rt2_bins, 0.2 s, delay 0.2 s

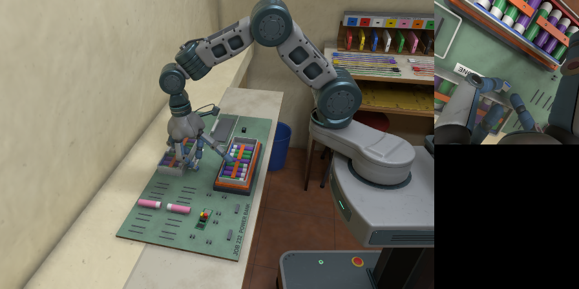R 566 -110 53, -15 8 -98, 46 89 0, 25, tips 0 -22 157, 126 0 136, 0 22 157, -20 0 125. Base. Camera 458 687 686, 4 -81 -59, -100 -2 -3

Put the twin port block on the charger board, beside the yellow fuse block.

0 127 128 122 128 128 128 215 128 128 128 128 128 128 128 128 128 128 128 128 128 128 128
